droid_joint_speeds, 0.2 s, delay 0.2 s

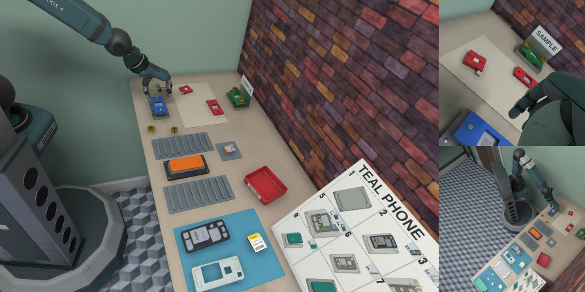R joints 67 3 128 11 2, 254 -418 72, 2 1 -100, 36 -93 0, 35, tips 15 12 125, 15 81 126, 6 44 74. Torso joints 470. Base. Camera -521 -572 665, 68 -9 -72, 3 -99 15

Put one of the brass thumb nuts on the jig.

[0.09, -0.06, 0.07, -0.02, -0.11, 0.65, 0.001, 0.014, 0.000, 0.000, -0.009, 0.000, 0.000, 0.000, 0.000, 0.000, 0.000, 0.000, 0.00]
